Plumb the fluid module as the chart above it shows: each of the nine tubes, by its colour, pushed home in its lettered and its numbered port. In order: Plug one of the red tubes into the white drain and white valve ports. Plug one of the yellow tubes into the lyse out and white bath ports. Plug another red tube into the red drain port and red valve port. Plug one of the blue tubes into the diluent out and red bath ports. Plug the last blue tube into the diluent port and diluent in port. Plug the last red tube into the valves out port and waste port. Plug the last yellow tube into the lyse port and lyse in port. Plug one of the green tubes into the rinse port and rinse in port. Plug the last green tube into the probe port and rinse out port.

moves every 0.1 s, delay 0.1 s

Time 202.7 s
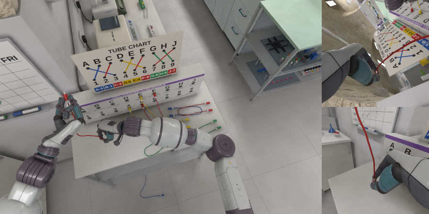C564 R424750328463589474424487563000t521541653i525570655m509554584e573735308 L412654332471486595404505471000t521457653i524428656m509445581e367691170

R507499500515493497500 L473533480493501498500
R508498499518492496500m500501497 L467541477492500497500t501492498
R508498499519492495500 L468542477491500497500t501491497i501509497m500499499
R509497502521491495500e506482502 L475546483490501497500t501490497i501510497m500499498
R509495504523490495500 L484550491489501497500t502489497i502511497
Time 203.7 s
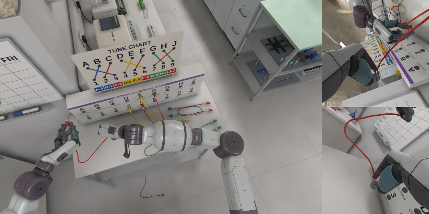C564 R432746336479592533406472520001t521541653i525570655m509555579e581721309 L399700326473519594404505472000t521456653i524428656m509444579e363710161

R509490513524489494500 L514553517490501497500t501493498e501497520
R509491513524489495500 L514554518489501497500m500501502
R509493514524489495500e512489500 L514554518489500497500
R510491514524489494500t502511497m500501499e515487499 L514553518489500497500e502500526
R510493514523490494500e515489499 L514553517490500497500e502499527
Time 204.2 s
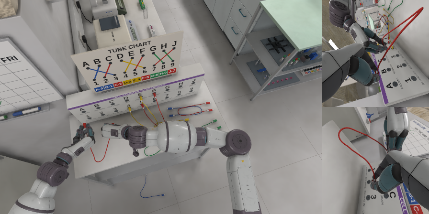C564 R437740344478573565403480490001t521541653i525570655m509555579e587715309 L406729335475537590404505472000t521456653i524428656m509445581e364710173

R508493513522490495500e513491499 L515552518491501497500t501492498i501508498e503500530
R507499513519492496500e512496499 L516554518492501497500t501493498i501507498e506503532
R503503516513494497500 L517551522494500498500
R499507518507497498500 L518548524
R495507523503499499500 L511535527498500500500t501492498i501508498
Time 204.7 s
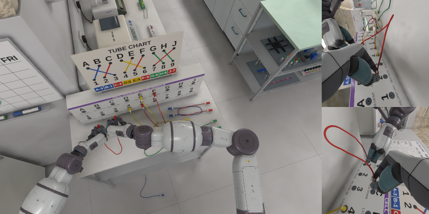C564 R440737351473552581404493473001t521541653i525570655m509556579e591712308 L413753343478549584404505472000t521456653i524428656m509445581e366711185

R493505525 L503520527t501491498i501509498
R494501518 L498506520t502490497i502510497m500499499
R497501507 Lt501491498m500499498
Lt501493498i501508497
R501499499 Li501507498m500501500
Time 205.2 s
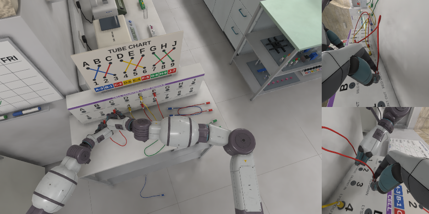C564 R438740360473550582404495472001t521541653i525570655m509556579e588713308 L415764354478551583404505472000t521456653i524428656m509444580e369716197

hold
Lm500500502
L499501501i501508498
R500501500
hold
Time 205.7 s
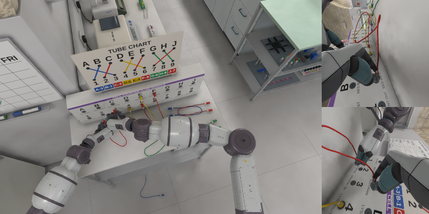C564 R438739360473550582404495472001t521541653i525570655m509556579e588713308 L415763354478550584404505472000t521456653i524427656m509444581e369716197

Rt503511497i501490497
hold
hold
hold
hold
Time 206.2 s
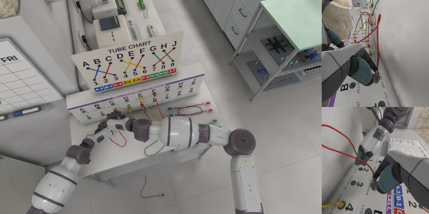C564 R438740360473550582404495472001t522541653i524570655m509556578e588713308 L415763354478550584404505472000t521456653i524427656m509444581e369716197

R496500508t502514496i502488496 L497500507501500500500t501492498i501509497
R493501516499499500500t503520493i503481492m500499501 L494499514t502489497i502512496m500500499e503505510
R493502517t503522492i504479491 L493500516501500500500m500500498
R496501514t503523492i504478491 L494500513
R498499509m500500499 L496500508
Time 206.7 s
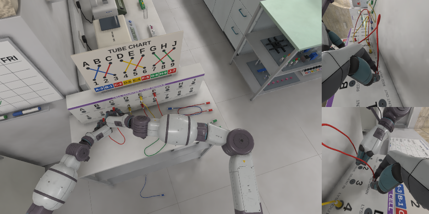C564 R436740366473551581404495471000t522542653i525570655m509555579e585712308 L413763359478550584404505472000t521456653i524428656m509444580e370718200

R498498506 L499498506
R497500503 L500500505
R497501503 L501501505
R498501504 L500501504
R499501504 L498501503t502487496i502513496m500500499
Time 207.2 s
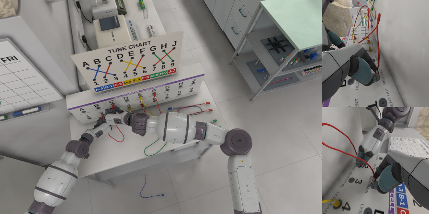C564 R435740368472551581404494471000t523542653i524570655m509555578e584712308 L413763361478549584404505472000t522456653i524428656m509444580e371719203

R500501504 Lt501485495i502515495
Lt501482494i502517494
Lt502481493i503519493
Lt503479492i504521492
Lt503477491i504524491
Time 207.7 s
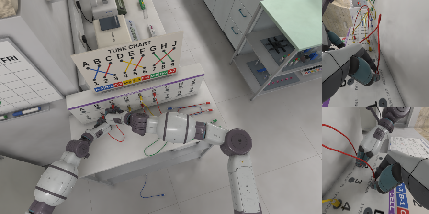C564 R435740368472551581404494471000t523542653i524570655m509555578e584712308 L413763361478549584404505472000t521455653i524428656m509444579e371720203

hold
Rt501524492i504477491 Lt503476491i505525490
R499502506 L498501503i505526490
R499502507t501524491 L498502504
R499502508i504476490 L499503505i496525489
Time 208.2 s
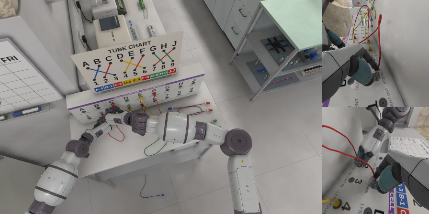C564 R435740368472551581404494471000t523543653i524570655m509555578e584712308 L412763362478549584404505472000t518453652i535431656m509444579e370720203

R499502509 L499503506t510479492
Lt514481493i492521490
L500504503t511486496i490516493
hold
Li494519491
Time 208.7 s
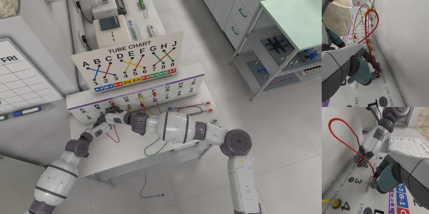C564 R435740369472551581404494471000t524543653i524571655m509555578e583712308 L412763362478549584404505472000t511445648i535435654m509444579e371720203

hold
hold
R500503508 Lt515486496i494517492
hold
hold
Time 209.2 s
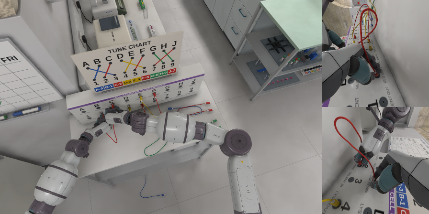C564 R435740369472551581404494471000t524543653i524571655m509555578e583712308 L412763362478549584404505472000t508443648i534439653m509444579e371720203

Rt499523492i504475490
hold
hold
hold
Rt499522492i504476490 Lt516488497i496516492
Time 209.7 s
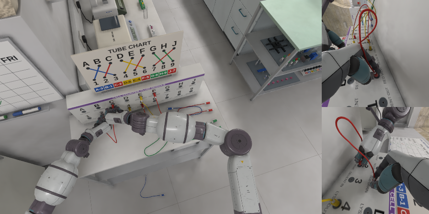C564 R435740369472551581404494471000t523543653i524571655m509555578e583712308 L413763362478549584404505472000t507442647i533440653m509444579e371720203

R499502505t500510497i502488496 L499502502t515491498i496514493m500500501
R499501503t501500500i501500500 L499501501t514503502i496501498m500501506
Rt500499500i500501500 Lt515515506i496488502m500501511
R500501501501501500500e499498500 L498500500501500500500t514519506i495483502m500501512
R501502497505501501500t499499500i499500500 L500502497504499501500t511516504i496484502m500500509
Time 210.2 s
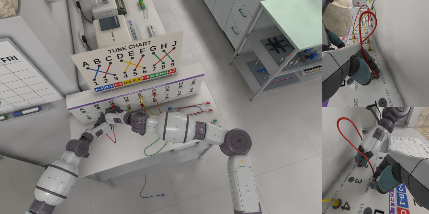C564 R435740369473551582404494471002t524541653i524573656m509555578e583712308 L413763362478549584404505472000t516450650i527434653m509446587e371721203

R503502492510500503500t500499500i500501500 L503504492508499503500t504508502i497492501
R505504489512500504500t500497500i500503500 L506505489511500504500t502502501
R505503490512501504500 L506505490511500503500i499500500
R502502494508501503500m500500501 L503504494507500502500i500501500
Rt499500500i499502499m500500502
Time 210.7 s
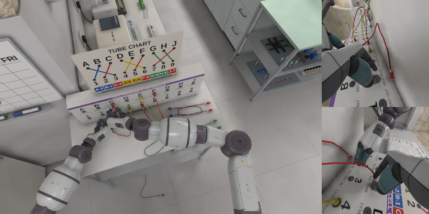C564 R436741366472536589404495472007t523538653i524576656m509555578e588724309 L414765359475536590404505472007t522461653i523422655m509445593e369723197

Rt499501500m500499508 L501500500501500500500
Rm500499506
Rt499501500m500499509
Rm500500506
Rm500500506
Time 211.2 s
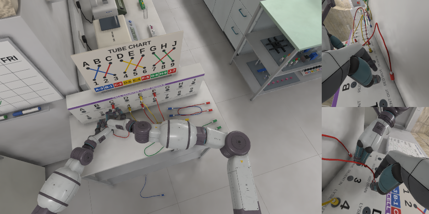C564 R436741365472534590404494472006t522539653i523577655m509554588e588725309 L414765359475534591404505472006t522461653i523423655m509445593e369724197

hold
R500500499
Rm500500501
hold
hold
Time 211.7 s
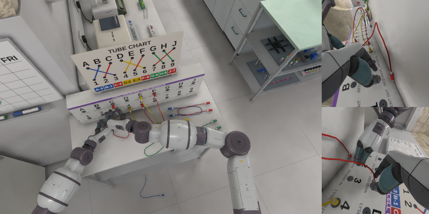C564 R436741365472534590404494472006t522539653i523577655m509554593e588725309 L414765359475534591404505472006t522461653i523423655m509445593e368724197

hold
Rt500502500i500498500
R500501501t500504500i501496500
hold
Rt499504500i500496500
Rt499504500i500496500
Rt500504500i500496500
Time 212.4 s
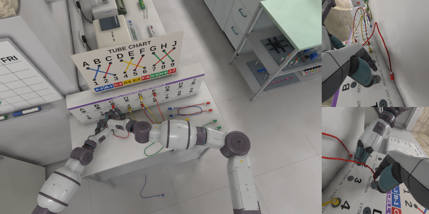C564 R436741366472534590404494472000t521544653i524572655m509554593e588725309 L414765359475534591404505472006t522461653i523423655m509445593e368724197

R500500501t500504500i500496500
R500499503t500499500
R500499505t501504499i501496499
R500499507t500507498i501493498m500500497
R500500509i501494498m500500496
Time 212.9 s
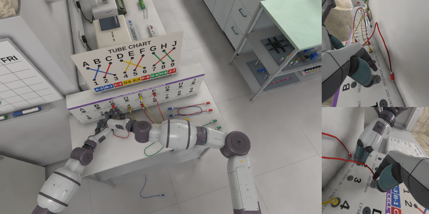C564 R436741366472534590404494472000t522546653i525569655m509554592e588724309 L414764358475534591404505472006t522461653i523423655m509445593e368724197

R499501511
R499501511m500500496
L499502501
R500502510
hold
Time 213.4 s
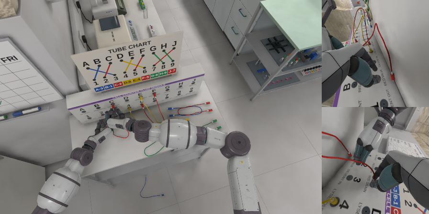C564 R436740366471534589404494471000t523546653i525569655m509554586e587724309 L414764358475534591404505472006t522461653i523423655m509445593e368724197

Rm500501499
hold
hold
R500501512
R500501514
R500502516
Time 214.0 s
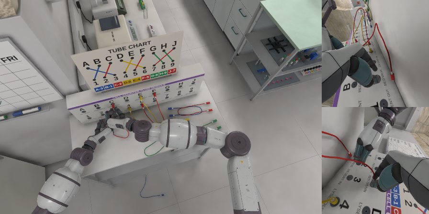C564 R436740367471534589404494471000t523546653i525569655m509555585e587724309 L414764358475534591404505472006t522461653i523423655m509445593e368724197

R500503517
R500504518
R499504516
hold
R500505516
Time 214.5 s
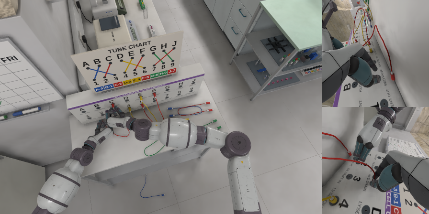C564 R436740368471534589404494471000t523546653i525570655m509555585e587723309 L414764358475534591404505472006t522461653i523423655m509445593e368724197

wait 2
R499504514
R498503513
R500503514
R503503515
R502505514
